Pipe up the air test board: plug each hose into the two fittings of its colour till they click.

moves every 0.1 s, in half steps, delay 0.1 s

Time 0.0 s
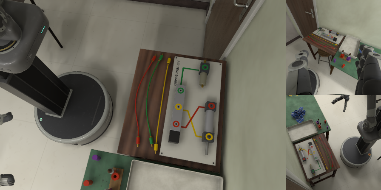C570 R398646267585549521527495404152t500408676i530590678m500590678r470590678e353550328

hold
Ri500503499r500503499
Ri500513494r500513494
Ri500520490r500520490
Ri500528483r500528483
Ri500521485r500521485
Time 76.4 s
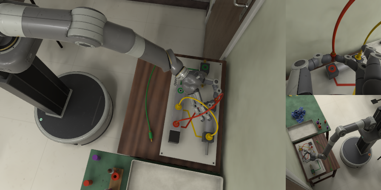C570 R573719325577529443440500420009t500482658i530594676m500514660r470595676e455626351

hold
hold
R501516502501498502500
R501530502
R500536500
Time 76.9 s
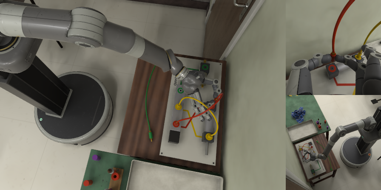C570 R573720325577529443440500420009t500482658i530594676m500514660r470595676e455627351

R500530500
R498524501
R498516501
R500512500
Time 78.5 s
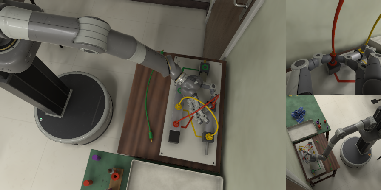C570 R573731325577529443441500419009t500482658i530594676m500514660r470595676e456637352

R498510501
R500510500
hold
hold
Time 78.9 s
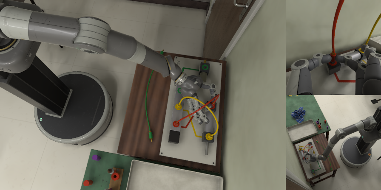C570 R573731325577529443441500419009t500482658i530594676m500514660r470595676e456637353

R498506501t500514492m500478487
R498502501t500505497m500492496
R500500500t500499500m500501500
R500498500t500498500m500502500
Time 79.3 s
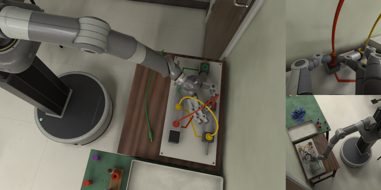C570 R573731325577529443441500419009t500482658i530594676m500514660r470595676e456637353

R504490499t500496500m500504500
R507484496t500496500m500504500
R510482492i500502499r500502499
R509486490m500502500
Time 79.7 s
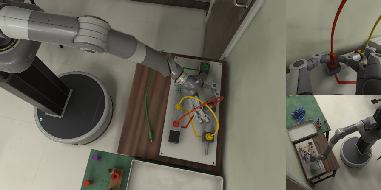C570 R574729324577529443441500419016t500479658i530594676m500518660r470595676e456636352

R506494494
Ri500510495r500510495
R500500500i500515492r500518490
Rt500501500i500515491r500519489
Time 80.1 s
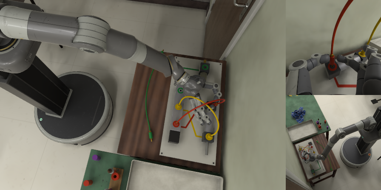C570 R575728323577529443441500419018t500478658i530601673m500519660r470601673e456635352

Ri500514491r500516489
Ri500511492r500511491
Ri500508494
Rt500505500i500509493m500495500r500506495
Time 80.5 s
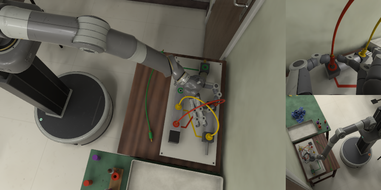C570 R575728323577529443441500419018t500478658i530617662m500519660r470620661e456635352

R495500504
R494500506i500504497m500495500
R495500504t500504500m500495500
Rm500495500
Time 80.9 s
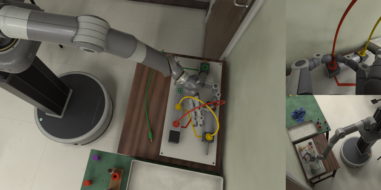C570 R575728324577529443441500419008t500483658i530625657m500514660r470625656e456635352

R503500497t500503500m500495500
R505502496t500504500m500495500
R505506496t500504500m500496500
R503510497t500504500
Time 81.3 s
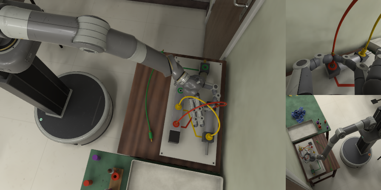C570 R575728323577529443441500419000t500486658i530625657m500509660r470625657e456635352

R501512497t500502500
R498514501t500507495i500496503m500488492r500497502
R498514501t500512491i500493506m500478485r500494506
R497516499t500514490i500493506m500477483r500493506
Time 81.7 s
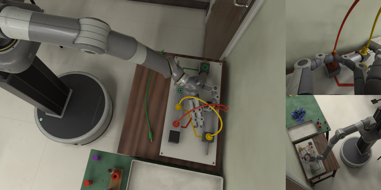C570 R575731323577529443441500419000t500489657i530622659m500507660r470623658e456638352

R497516499t500510494i500492506m500483489r500492506
R497516499t500508496i500492506m500486492r500492506
Rt500509495i500492506m500484491r500492506
Ri500492505m500484491r500492505
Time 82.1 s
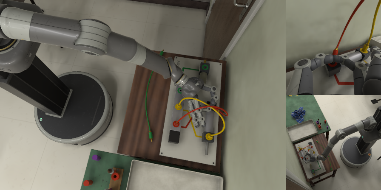C570 R575733323577529443441500419000t500489657i530613666m500506659r470614666e456640353

Rt500510494i500492505m500483489r500492505
Ri500493504r500494504
Ri500494503m500482489r500495503
R502502499i500494503m500482488r500495502
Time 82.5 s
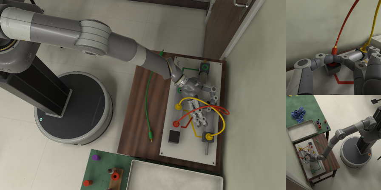C570 R575734323577529443441500419000t500489657i530604672m500506659r470605671e456641353

Ri500494503m500483489r500496502
Rt500512493i500495503m500480487r500495502
Rm500479486r500495502
Rt500512492i500499501r500497502
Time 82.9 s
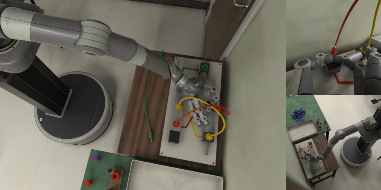C570 R575734323577529443441500419000t500489657i530598675m500506659r470599674e456641353

Rt500513492i500501499m500478485r500500501
Rr500501500
Rt500514491m500477484
Rr500501499
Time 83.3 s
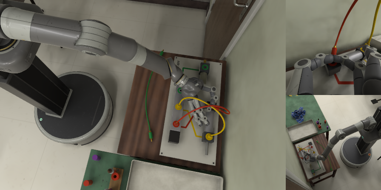C570 R575734323577529443441500419000t500489657i530598675m500506659r470598675e456641353

Rm500476483r500500499
Rt500511493i500504498m500481487r500504498
R501500497t500500498i500514492m500496495r500515491
R501498497501500502500t500490500i500522487m500511500r500520488
R501494497506502504500t500488501i500519487m500515501r500516489
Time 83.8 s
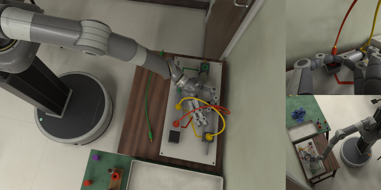C570 R575734323577530443441500419000t500488656i530607670m500506658r470607670e456641353

R505488496511504509500t500490502i500513490r500513489
R507484496515504512500i500507494m500509502r500508493
R506488498511502509500m500503501
hold
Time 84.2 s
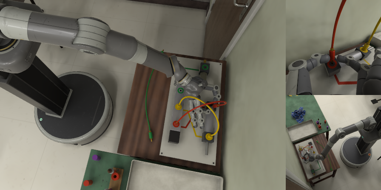C570 R576732322573539444439502421020t500478658i530623658m500521660r470623658e455636351

R500500500501500502500
hold
Rt500503500m500498500
R499500498505500509500t500506500m500495500
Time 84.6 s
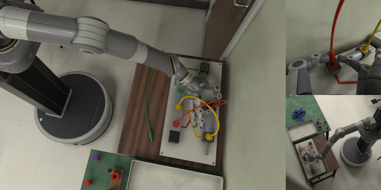C570 R576732322573540445439502421021t500477658i530624657m500521660r470625657e455635351

R499498498511500520500
R502496499510500518500t500504500m500495500
R501498502505500509500t500503500m500495500
Rt500503500m500495500
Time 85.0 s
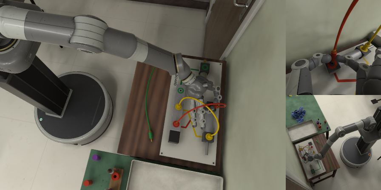C570 R576732322568551447439500421010t500482658i530624657m500516660r470625657e455632350

R500500500t500500499m500498499
Rt500507495i500496504m500488492r500495504
Rt500513491i500493506m500478485r500493506
Rt500517488i500493506m500473481r500493506
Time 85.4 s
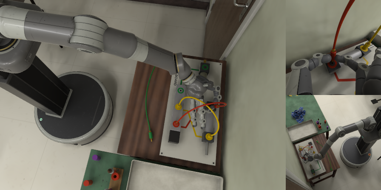C570 R576732322568551447438500421009t500482658i530623659m500514660r470622659e455631349

Ri500492506r500492506
Rt500520487i500492506m500472481r500492506
R497498503494500494500i500492506r500492506
R493496504487498486500i500492505r500492505
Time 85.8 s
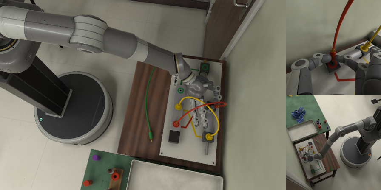C570 R576732322568550447438500421008t500482659i530613667m500514660r470613666e455631349

R490500508482496479500i500492505r500492505
R490502508479496475500i500494504r500492505
R494506508485498482500i500493504r500492505
R499506504493500492500
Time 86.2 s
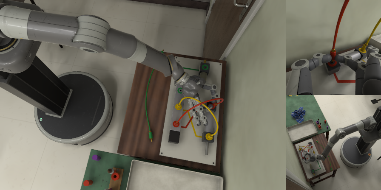C570 R574732324576533443441499420008t500482659i530605672m500514660r470604672e456635352

R498506501i500498501
R497508499i500498501
R496508501
R493506504
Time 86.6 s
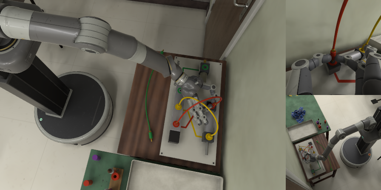C570 R574733324576530443440499420008t500482659i530600674m500514660r470599675e456638354

R493506504
hold
hold
R493508504500500500500
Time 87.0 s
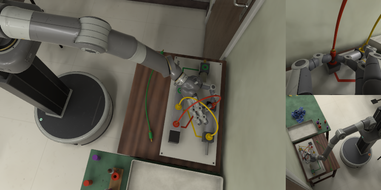C570 R573733324576529443440499420008t500482659i530599675m500514660r470599675e456638354

R491510505499500498500
R493512504
R495514504
R495516504
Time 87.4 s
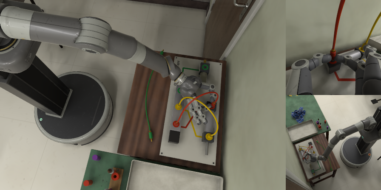C570 R573733325577528442440499420008t500482659i530599675m500514660r470599675e456639354

R495518504
hold
hold
R496508501
